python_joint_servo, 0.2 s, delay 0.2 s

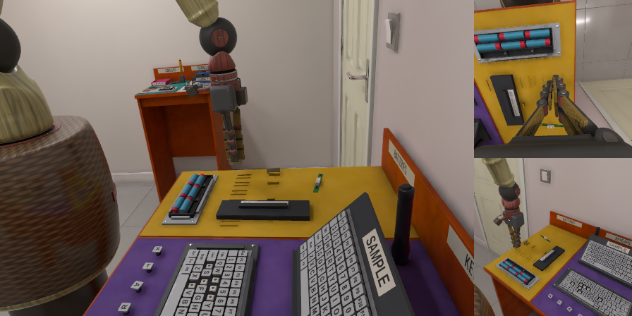R joints 6 12 42 100 0 25 20, 509 -54 73, 2 -1 -100, 44 90 0, 1. Torso joints 256. Camera 346 -828 394, 20 90 -39, 96 -25 -11
arm.servo_j([0.112, 0.210, 0.738, 1.738, -0.007, 0.430, 0.351])
arm.gripper.move(0.001)
torso.move(0.256)

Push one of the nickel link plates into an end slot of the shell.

arm.servo_j([0.045, 0.087, 0.798, 1.907, 0.000, 0.336, 0.382])
arm.gripper.move(0.000)
